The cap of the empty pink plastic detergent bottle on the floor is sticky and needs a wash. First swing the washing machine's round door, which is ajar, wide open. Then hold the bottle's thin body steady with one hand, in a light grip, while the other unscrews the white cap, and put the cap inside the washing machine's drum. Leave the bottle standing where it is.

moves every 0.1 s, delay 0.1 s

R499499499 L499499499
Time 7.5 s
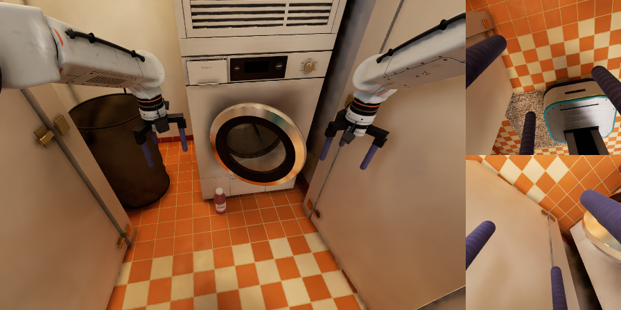C540 R586604371500600500401500483116e579494284 L444603375500600500599500517116e436505282

R499498499
L500501499
Re499504501 L500503499e500506502
L500505499e500509502
Re500508500 L499506500e500510502
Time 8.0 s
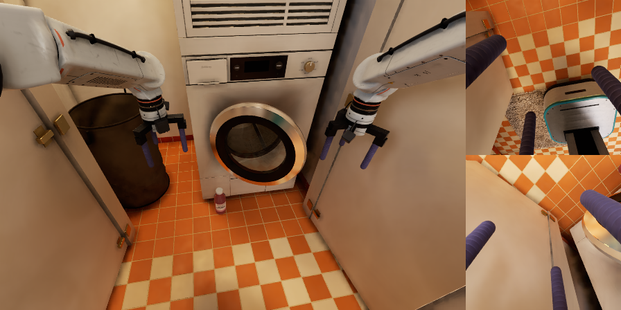C540 R586603371500600500401500483116e578494284 L444603375500600500599500517116e436505282

Re500508499 L499506500e499510502
Re499509499 L500509499e499512502
Re498511499 L500511499e500514502
Re499512498 L499512499e500515502
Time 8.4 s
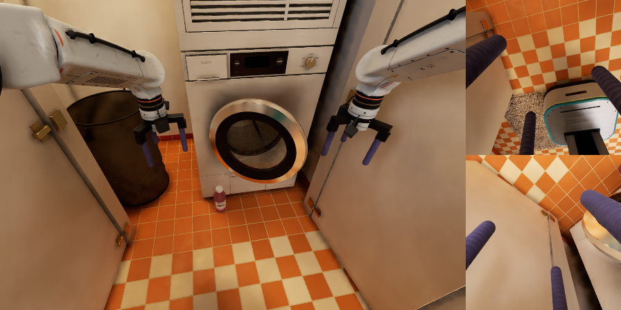C540 R586599372500600500401500483116e578493282 L444603375500600500599500517116e436505282

R500498499e499513497 L499513499e500516502
Re498514497 L500514499e500518502
Re498515497 L500516499e500519502
Re499517497 L499517499e500520502
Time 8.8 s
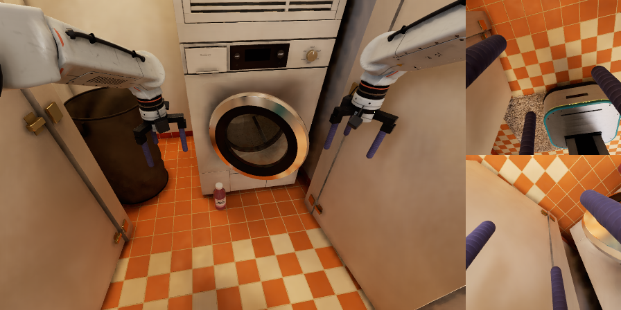C540 R586592372500600500401500483116e578491280 L444603375500600500599500517116e436504282

Re499518497 L499518499e500521502
Re498518497 L500518500e500522502
Re498518498 L500519500e500522502
Re498519498 L500520499e499522502
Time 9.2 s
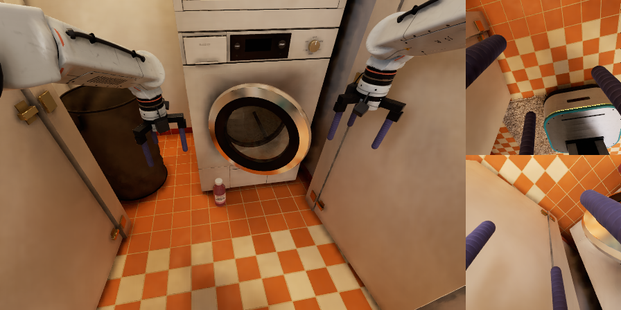C540 R586583372500600500401500483116e577490278 L444603375500600500599500517116e436504282

Re498519498 L499521499e499523502
Re499519499 L499521499e500523503
Re499519499 L500521499e500522503
Re498519500 L500522499e500522503
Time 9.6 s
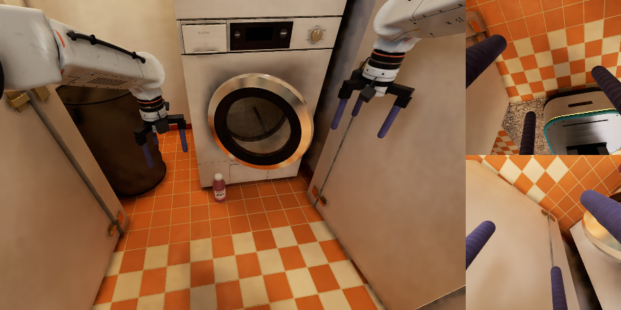C540 R586574372500600500401500483116e577489276 L444604375500600500599500517116e436505283

Re498519500 L499521499e500522503
Re498519500 L499518500e500521502
Re498519501 L500517500e500521502
Re499520501 L500518499e500521502
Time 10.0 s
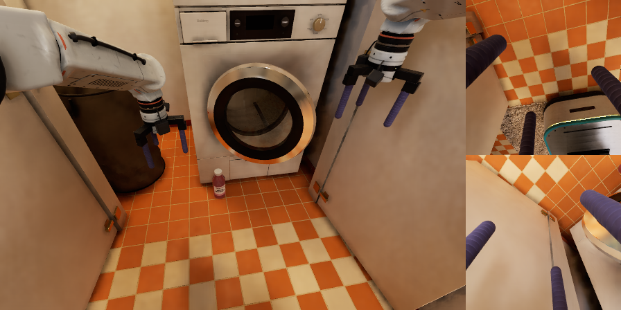C540 R586566372500600500401500483116e576488274 L444604375500600500599500517116e436505283

Re499520501 L500519499e500521502
Re498520501 L500518499e500521502
Re498520502 L499518499e500521502
Re499520502 L499518500e500521502
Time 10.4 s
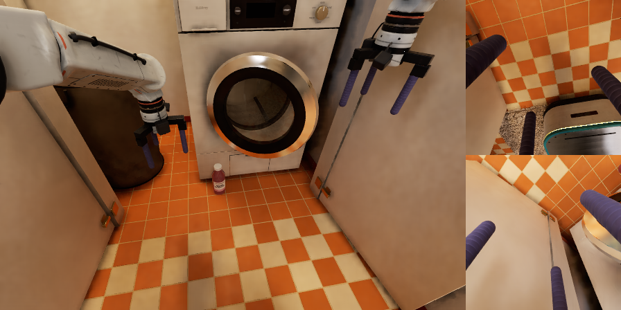C540 R586557372500600500401500483116e576487274 L444604375500600500599500517116e436505283

Re499520503 L500517500e499521502
Re498520503 L500516499e499521501
Re498521504 L499515499e500520500
Re499521504 L499514499e500520500
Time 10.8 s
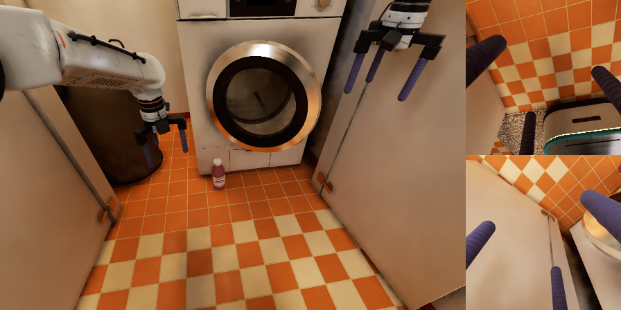C540 R586548372500600500401500483116e575487274 L444604375500600500599500517116e436505283

Re499518504 L500513500e500518501
Re499514504 L500511500e500515502
Re499512504 L500510500e500512502
R499500499e499510504 L500509499e500511502
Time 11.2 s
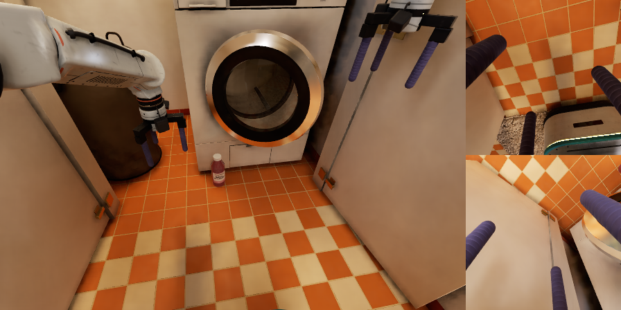C540 R586541372500600500401500483116e575488274 L444603375500600500599500517116e436505283

Re499509503 L500507499e500509502
L500505500e500508502
L500503500e499506502
Le499504502
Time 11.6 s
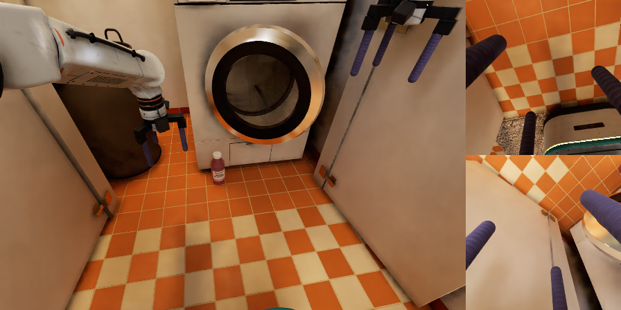C540 R586538372500600500401500483116e575489275 L444603375500600500599500517116e436505283

L499500499
hold
hold
R498500505501501501460 L502504502502499499500
R495500512503502502460 L504510506505498498500
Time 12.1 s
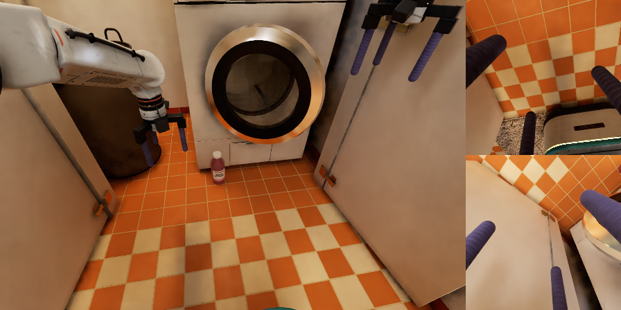C540 R586538372500600500401500484116e575489275 L444603375500600500599500517116e436506283

R492499524505504505460 L507518510509496496500
R489497534507506507460 L510525514513494493500
R487499538508506508460 L512529517515493492500
R486498540509506508460 L513531518516493492500
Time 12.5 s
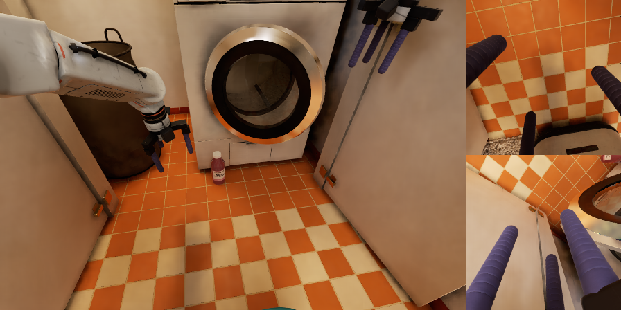C540 R582538384492599508401492490048e575492282 L448612381507599515597489523116e435506283

R487497541509506509479 L514530519516493492500
R486497540509507509500 L514531519516493491500
R486498540509507509500 L514531518517493491500
R485497541509506510500 L513531518517493491500
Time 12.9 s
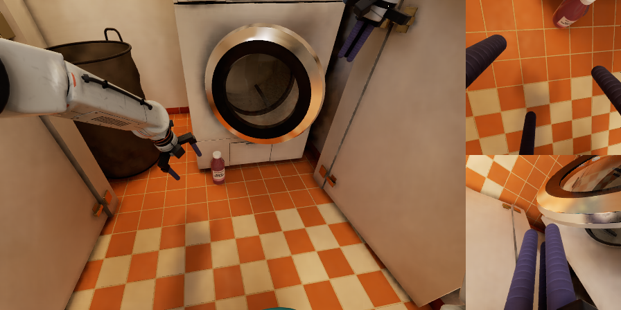C540 R576537402480596521402480499013e576499292 L454627389516591539591472529116e433509286

R485498542509506511500 L513531519517493490500
R483498541509507511500 L513531519517493490500
R481499540509507511500 L513530519517493490500
R479499539508506511500 L513530519517493490500
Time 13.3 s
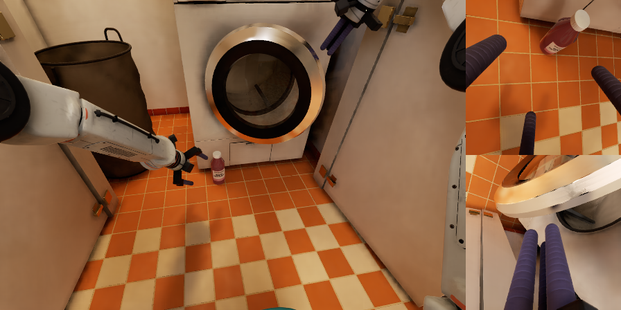C540 R569537420468588535407464505013e577508304 L460641398522575562583452529116e426519293

R480505535507505509500 L513532519517493489500e480552524
R481512529505503507500 L513533520518493488500e493557525
R483514516503502504500 L514531519518493488500e506557524
R486514501502501502500 L513530517517494489500e517554521
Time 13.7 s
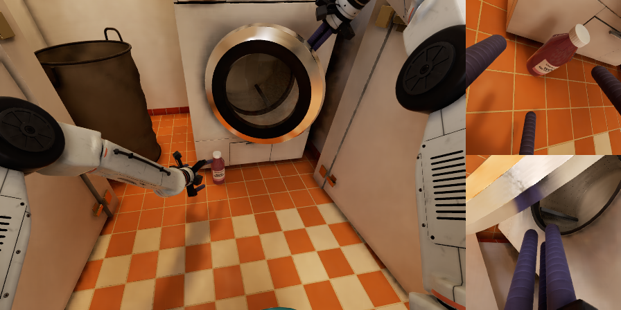C540 R560541434460581543412453507013e574519313 L466655407524554581571433523116e420539303

R488508489 L513527516517494489500e526554518
R490505478500500500500 L513527516516495489500e523559514
R489501468497500501500 L511526514515496490500
R485496459494499502500 L508517509511497493500
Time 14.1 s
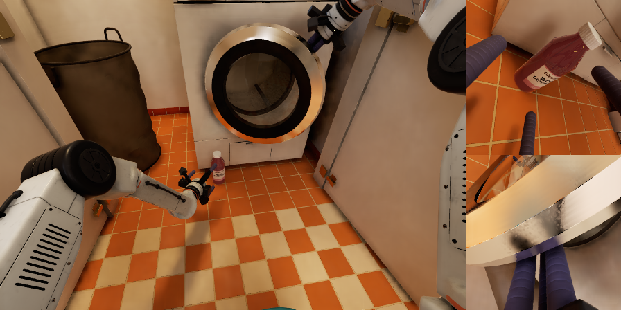C540 R555546428459580544413451508013e574509305 L471668414524529593557419511116e428562311

R480495454491499503500 L505510505507498496500
R475494453490500503500e493479474
R471495454490500503500e491482477 L501501500
R468494456489499504500e492486480
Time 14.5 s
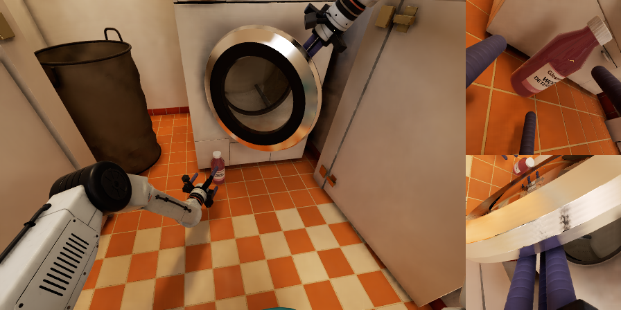C540 R546544409455583534415449514013e573497290 L473672416523520595553415505116e431576312

R467495459489499504500
R464495462489500503500
R460495464489500503500
R458495467489500503500
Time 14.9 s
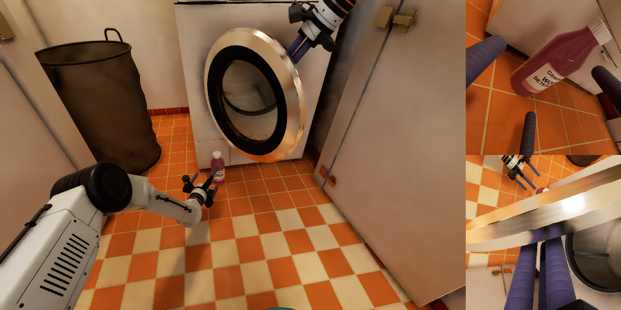C540 R531543391451585521418447522013e569490280 L473672417523520595553415505116e431576312

R457495470490501502500
R455495474490501502500
R453495477490500502500
R453495481490500503500e480504508
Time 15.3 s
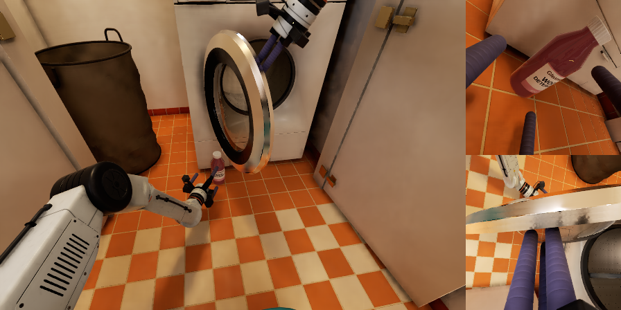C540 R512541379448585509420448531013e563488276 L473672417523520595553415505116e431576312

R451495484489501502500
R450496488489501502500
R451496491490501502500
R456497494491501501500
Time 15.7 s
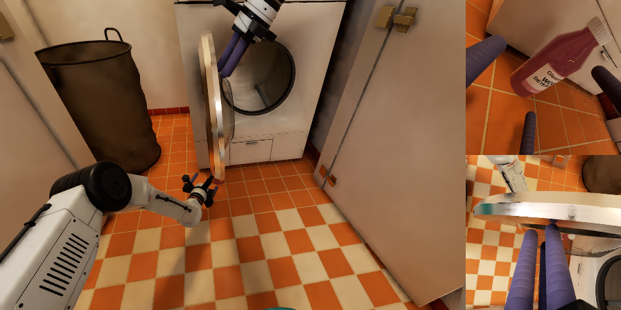C540 R490539372446584496422452541013e554490280 L473672417523520595553415505116e431576312

R461496498493501501500
R466497500494501502500
R470497501494501502500
R477498501495500501500
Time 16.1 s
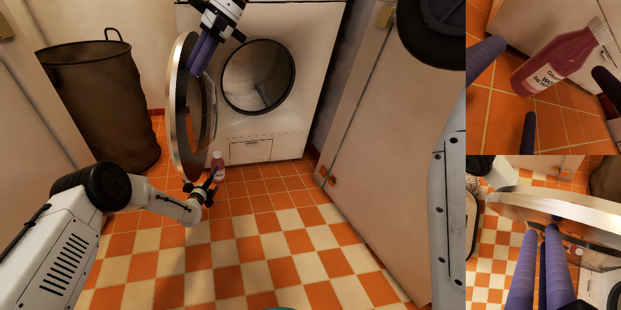C540 R474538372445582487424456547013e547495288 L473672417523520595553415505116e431576312

R485498501497500501500
R493498500
hold
R500499499500500500500
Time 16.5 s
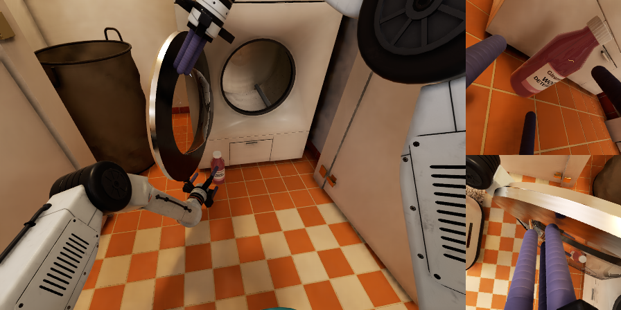C540 R468538372444581484424458549013e543499293 L473672417523520595553415505116e431576312

hold
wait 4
R501498499 L500498500
hold
hold
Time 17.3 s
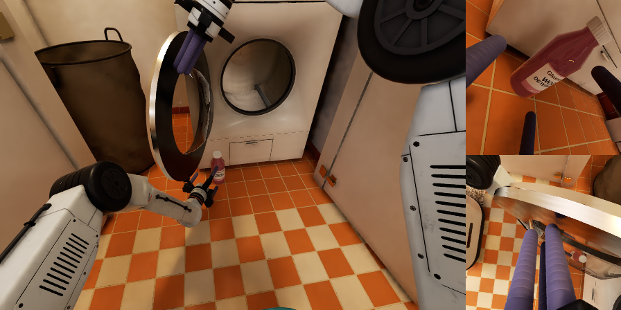C540 R468537372444582484424458549013e543499293 L473672417523520595553415505116e431575312

hold
R505502500499502499500 L501500503
R512504500498505498500 L502502508
R521508502497509497500e504494493 L504504516
R530514504495513496540e506493492 L505504522
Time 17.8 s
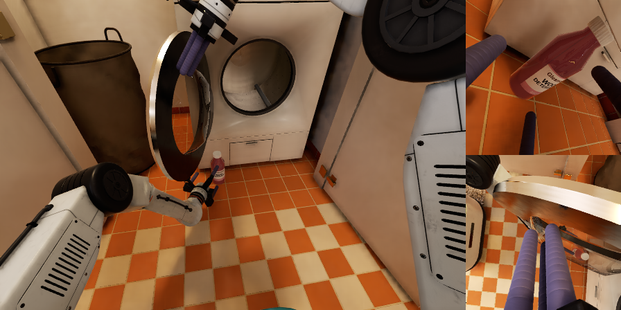C540 R470539372445582484425460553013e544498292 L473673418523520595553415505116e432577312

R535523508493517495540e507495495 L506505525
R536529513492520495540e506497498 L506505526
R531535516492521495529e501501503 L507505526500500499500
R526539518492522496500e496505507 L506504524
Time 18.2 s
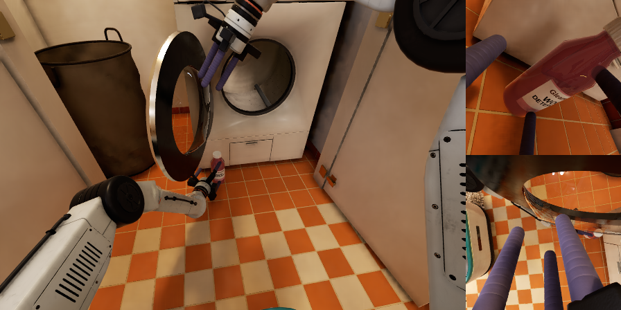C540 R487551377448585490442473576056e547496289 L476676431523519595553415505116e437591311

R520542520492522496500 L505503517
R516542522493521496500 L503500510500500500476
R512543523493520497500 L503499504
R508544523494520498500
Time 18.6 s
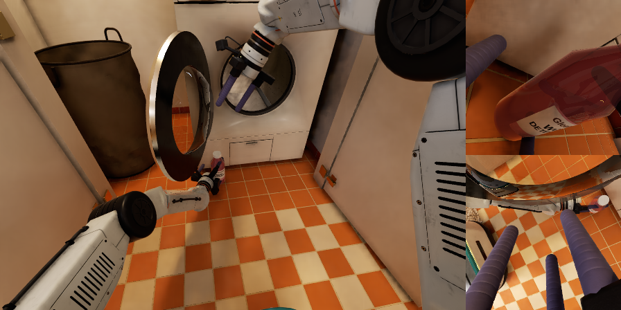C540 R495567386450586496466485593061e545498292 L478677438523519595552415505116e441597309

R506544524494520497500 L501499499
R504543524494519497500e485522522
R502544525495519498500e484525522
R500544524495519498500 L500499500
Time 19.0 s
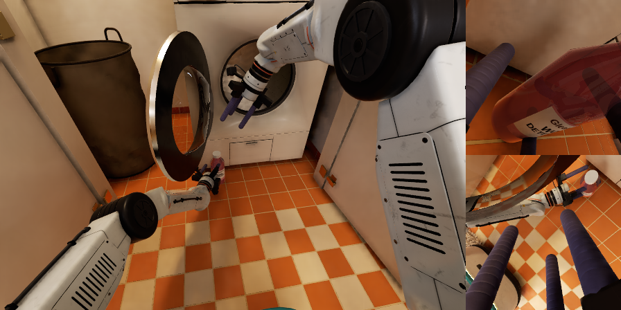C540 R498588396453588501495496600061e541506301 L478677438523519595552415505095e441597309

R500545524495519498500
R499544525495519498500
R498543525495519497500 L501498499501500502500
R498544525495520497500 L503497499501500504500
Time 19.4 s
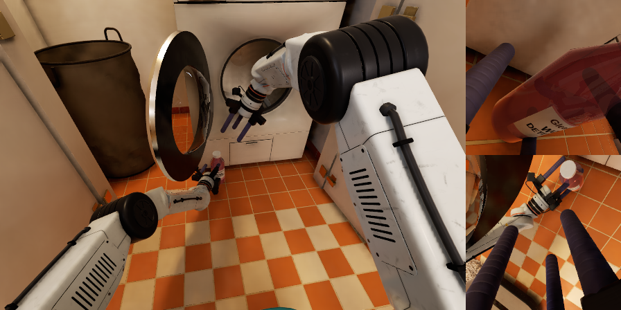C540 R498608408456590506524505597061e536519311 L478677438523519595552415505095e441597309

R499544525495520497500 L505495498503500506500
R499543524495520496500 L505494497504500509500
R499538521496519496500 L507493497504500511500
R499532518497517496500 L508493497505500511500
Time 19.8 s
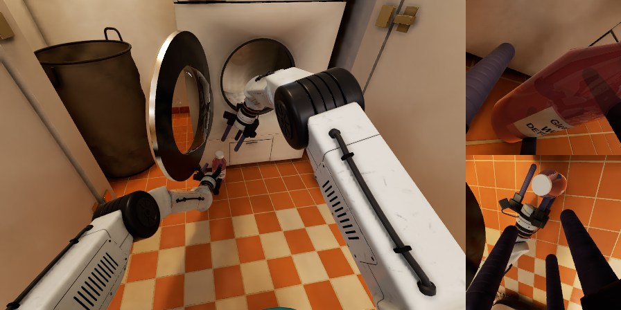C540 R498628418464593509552512584061e532536320 L480676437521518596560420502095e443595309

R500522513498512497500 L508494497505499511500
R500513507499507498500 L507495497504499510500
R500504503 L506495497503500507500
L503497498502500504500
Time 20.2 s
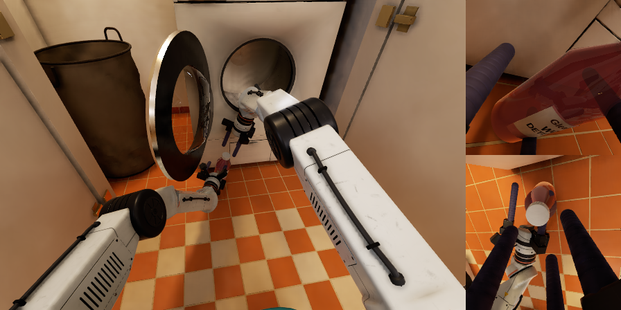C540 R498639424470595511568513572061e530549324 L484674436518515597573431497095e447593310

hold
hold
L500498500
hold
hold
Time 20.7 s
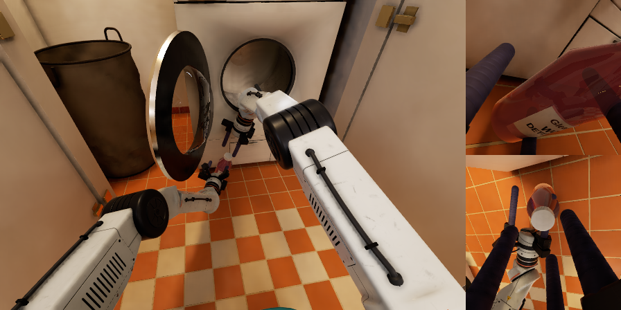C540 R498639425470595512568512572061e530549324 L485673436517514597575434496095e448593310

R499502500
R497507500
R495514501
R494518502
R494519502
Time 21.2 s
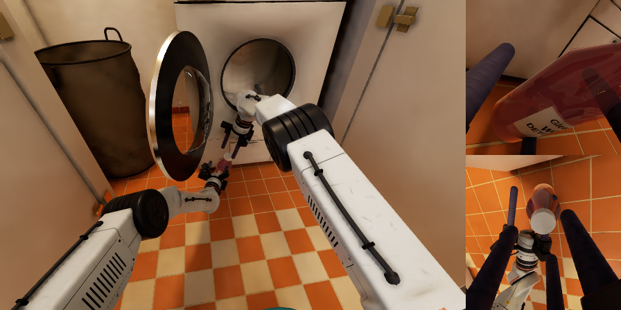C540 R496643425470595512568513572061e530552325 L485673436517514597575434496095e448593310

R494517502
R496513502
R498508501
R499503500
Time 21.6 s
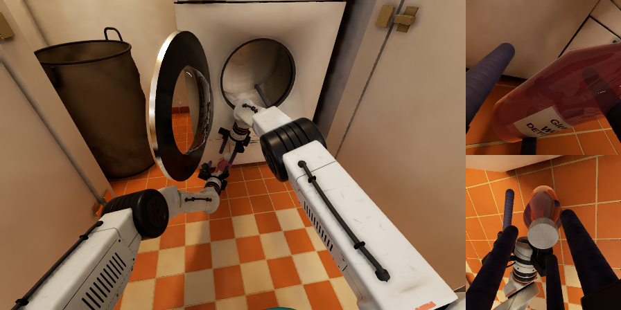C540 R494651426471595511568513572061e530561326 L485673435517514597575434496095e448593310

R499500499
hold
R500498499500500500471
hold
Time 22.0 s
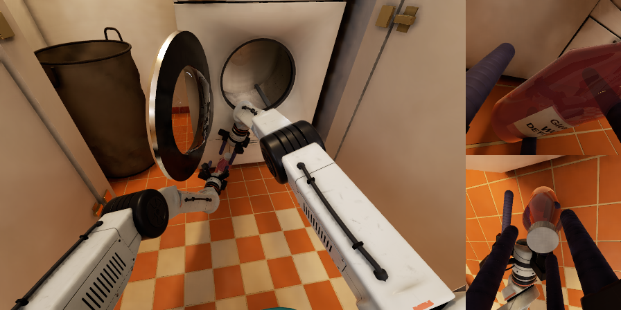C540 R493652426470595512568512572061e530561327 L485673436517514597575434496095e448593310

hold
hold
hold
hold
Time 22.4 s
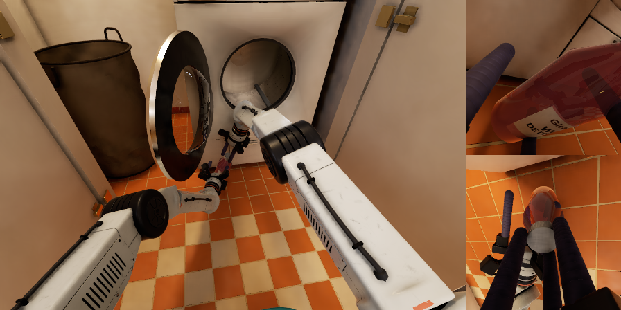C540 R494652426470595511568513572038e530562327 L485673436518514597575434496095e448593310

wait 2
R500498499502494500500
R500498499505487499500
R501499499507479497500
R500499499509471496500
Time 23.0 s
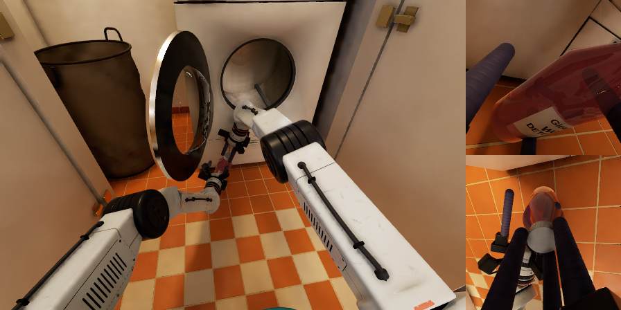C540 R493652426470595512563510577038e530561326 L484673436516514598575434497095e449594309

R501499499511464495500
R501499499513459495500e512503505
R500499499514457495500e518501506 L500498500499503500500
R500498500514457495500e519503505 L500498500
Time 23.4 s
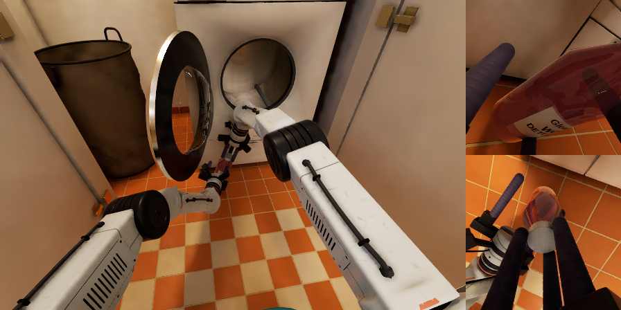C540 R494652426470595511517494598038e532561327 L485674435516514598575434497095e449594309

R501498499513458495500e521506506
R501498499513458495500e522509506
R501498500514458495500
R501499500513460495500
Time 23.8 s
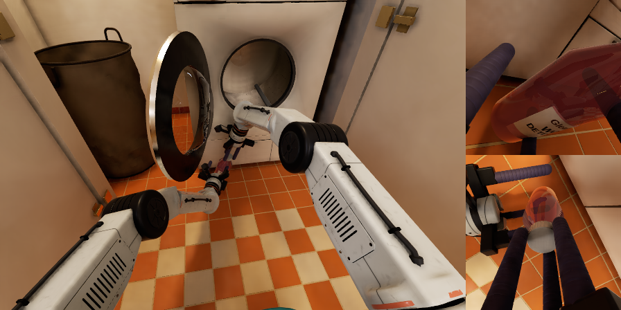C540 R493652426470595511453475585038e541561330 L485673436518514597575434496095e448594310

R501498500513461495500
R501498500513461495500
R501498500513461495500
R500498500513461495500e507507502
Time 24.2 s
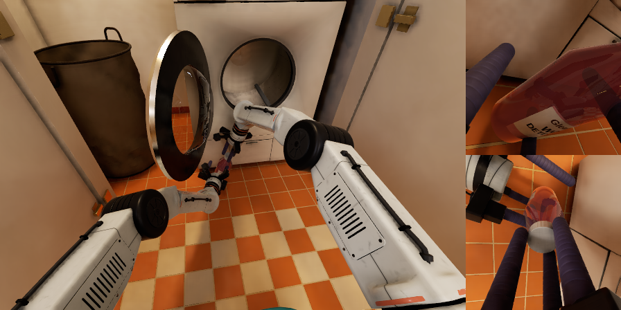C540 R494652426470595511412468535038e544562330 L485673436518514597575434495095e448593310

R500498500513461495500
R501498500513461495500
R501499500513461495500
R500498500513461495500
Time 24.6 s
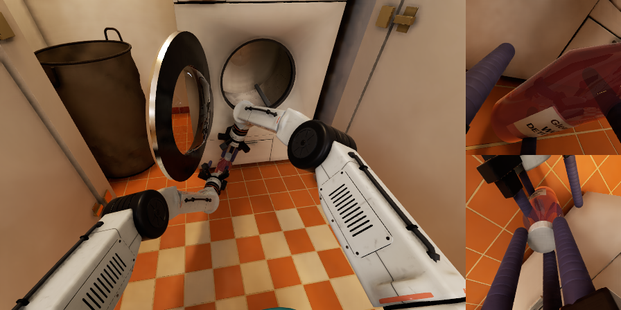C540 R494652426470595511407474472038e546563331 L485673436518514597575434495095e448594309

R500498500513461495500
R501498500513461495500
R501498500513461496500
R500498500513461496500
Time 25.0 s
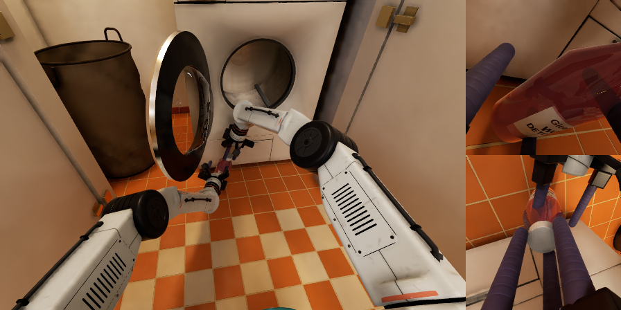C540 R494652426471595511440491421038e548564331 L485673436518514597575434496095e448594309

R500498500513461495500
R500498500513461495500e506509501
R501498500513461496500
R501498500513461496500
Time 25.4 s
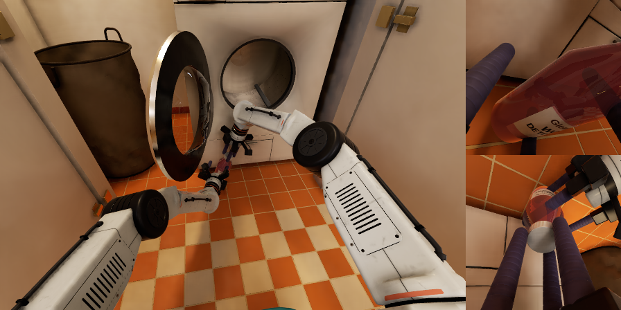C540 R494652426471595511496511401038e550566332 L485673436518514597575434496095e448594310

R500497500513461495500
R500498499513461495500
R500498499513461496500
R500498500512461496500
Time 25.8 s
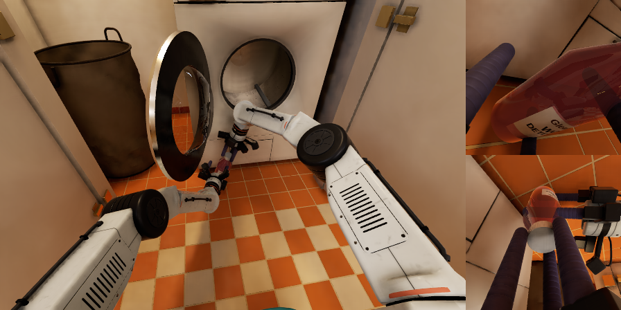C540 R494652426471595512554526420038e552567332 L485673436518514597575434496095e448593310

R500497500512461495500
R501497499513461495500
R501497499513461495500
R501497499512462495500
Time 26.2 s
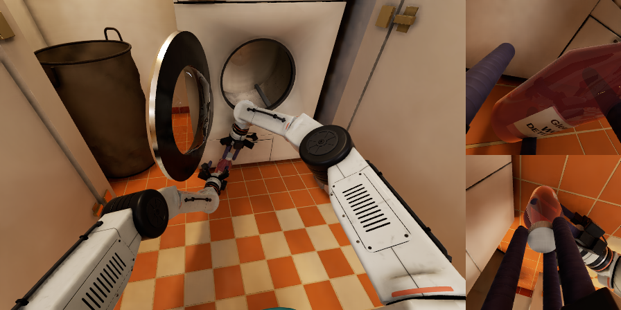C540 R494651426470595512590532472038e554568332 L485674436518515597575434496095e448593310

R501496499510468496500
R501495498508477497500
R501495498505486498500
hold
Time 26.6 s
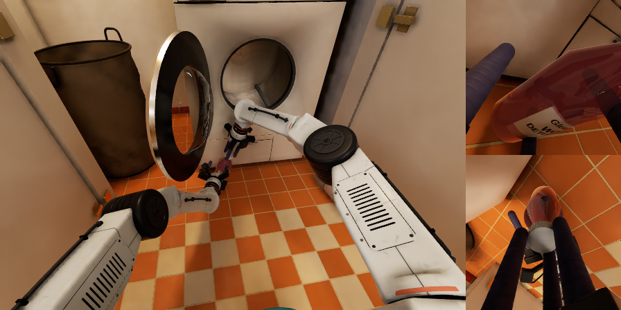C540 R494650426470595512594527522038e556568332 L485674436518515597575434496095e448593310

hold
hold
R502494499
R503488498
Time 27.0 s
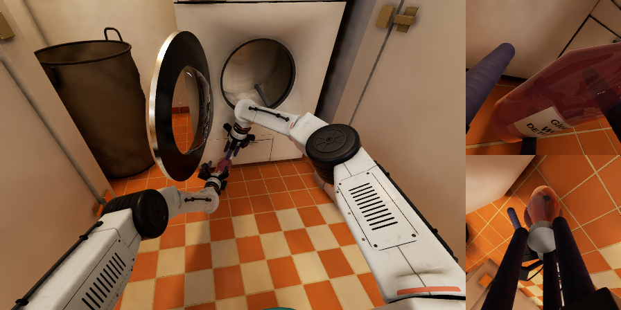C540 R494649426470595512593526527038e556568332 L485674436518515597575434496095e448594310

R506481498
R508477499502501500500
R514472508506506502500 L499499500500499499500
R519469516510510503500e528479495 L497499501499499497500
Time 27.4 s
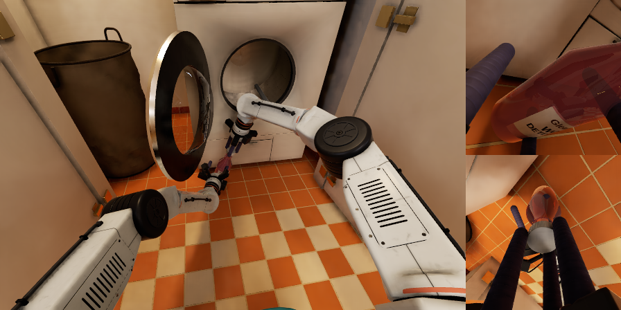C540 R498641426470594515593526525038e564559331 L484674436518514597575434496095e448594309

R521465522513512504500e528478493 L495500501498500494500
R522461526514513504500e523477491 L493501502497500491500
R523459528514514505500 L492503502496500490500
R522460529514514505500 L492503503495500489500
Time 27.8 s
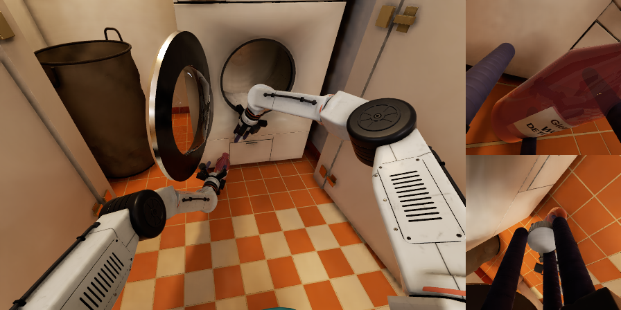C540 R506628435469588536595527514038e573551328 L483674436519516597569428498095e446594309

R521462531514513505500 L493503503495501489500
R520463534515513505500 L493503502496501490500
R520466538515514505500 L495502501498500493500
R519472541515514505500 L497500501499500496522
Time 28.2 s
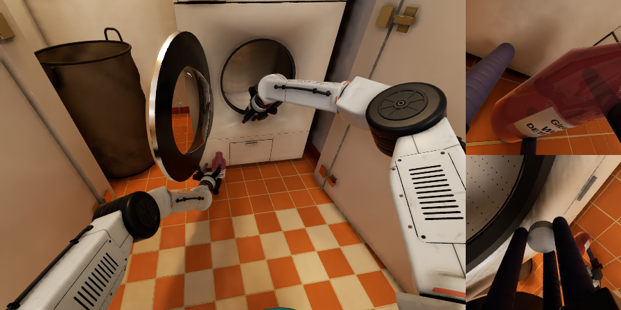C540 R516611450472576559594534501038e576543325 L479677438522519596556417504095e442596309

R516482542515514504500 L498500500499500498500
R511494540514513502500
R505504534511510501500
R500512527507507500500
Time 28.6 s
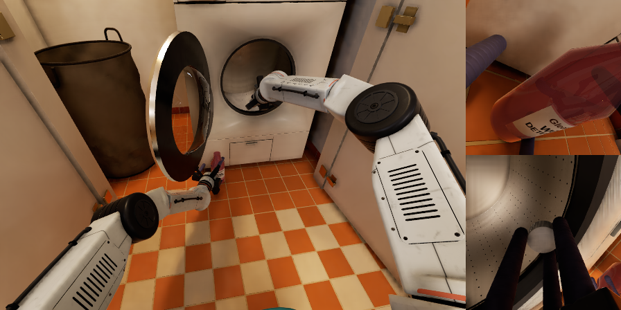C540 R523604468482560578591541490038e567545328 L478677438522519595553415505116e441597309

R498516520 L499499499
R497516514 L498498499
R498513510 L497497496
R499510506 L497496491
